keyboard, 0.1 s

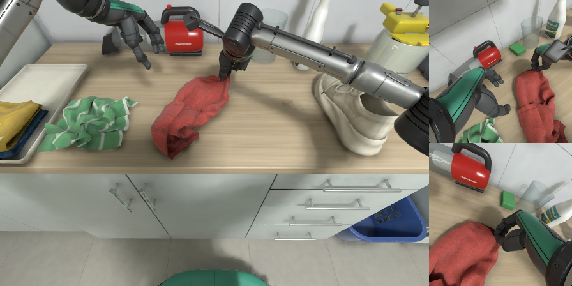R 26 354 506, -19 98 9, 25 -4 97, 0, tips 16 45 122, 24 54 124, 6 55 124, -10 43 56, -22 42 51. L -147 262 461, 30 95 -6, -18 -1 -98, 54, tips 15 -12 124, 24 -82 125, 7 -81 125, -10 -40 66, -22 -39 59. Base. Head 0 46. Camera 1292, 0 80 60, 100 0 0

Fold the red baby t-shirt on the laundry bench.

R> d2 r4 L> a1 s2 l1
